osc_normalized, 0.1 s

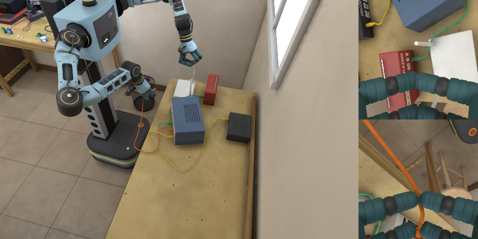R 365 -127 79, 20 25 -95, -82 57 -3, 0, tips 19 -7 109, 19 9 110, -19 9 110, -19 -10 110. L 555 26 210, 33 -23 -92, -93 7 -35, 0, tips 19 3 108, 19 -6 110, -19 -5 107, -19 5 107. Base. Camera 770 -927 946, -18 62 -77, 95 30 2

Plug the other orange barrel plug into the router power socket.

[0.000, 0.000, 0.000, 0.000, 0.000, 0.000, 1.00, 0.000, 0.000, 0.000, 0.000, 0.000, 0.000, 0.000, 0.000, 0.000, 0.000, 0.000, 0.000, 0.000, -0.002, 0.000, 0.000, 0.000, 0.000, 1.00, 0.000, 0.000, 0.000, 0.000, 0.000, 0.000, 0.000, 0.000, 0.000, 0.000, 0.000, 0.000, -0.007, 0.011, 0.000]
